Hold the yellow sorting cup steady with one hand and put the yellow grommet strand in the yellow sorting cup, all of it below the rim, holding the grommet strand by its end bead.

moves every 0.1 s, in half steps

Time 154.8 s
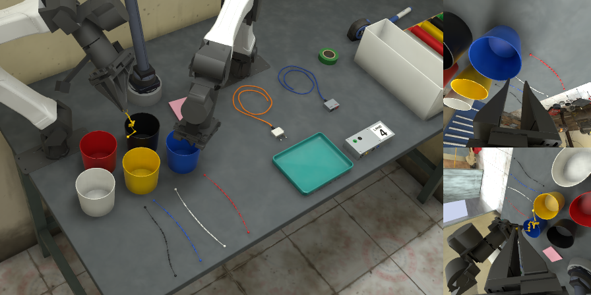C550 R473732462556576467425564519005 L509767471482592465592503460026

hold
hold
hold
hold
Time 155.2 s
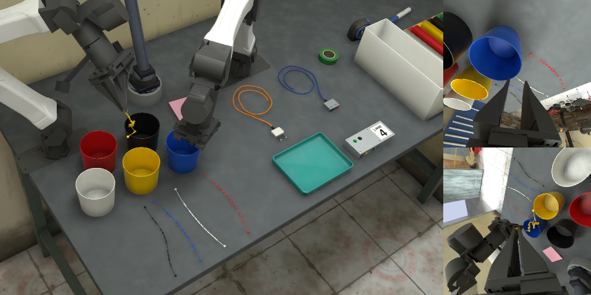C550 R473732462556576467425564519005 L509767471482592465592503460026

hold
hold
hold
hold
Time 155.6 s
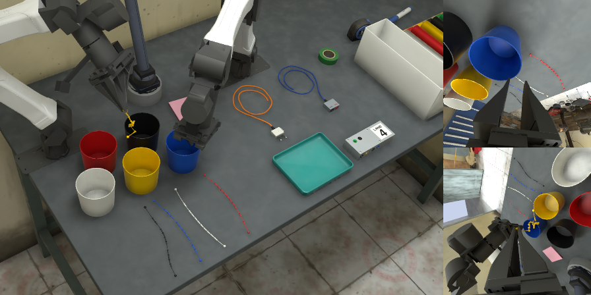C550 R473732462556576467425564519005 L509767471482592465592503460026

hold
hold
hold
hold
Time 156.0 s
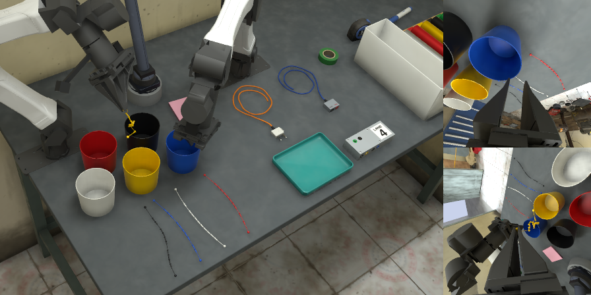C550 R473733462556576467425564519005 L509767471482592465592503460026

hold
hold
hold
hold
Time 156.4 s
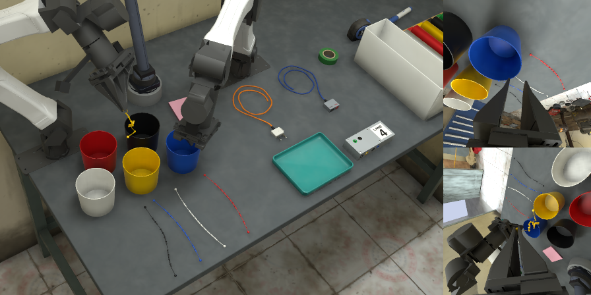C550 R473733462556576467425564519005 L509767471482592465592503460026

hold
hold
hold
hold
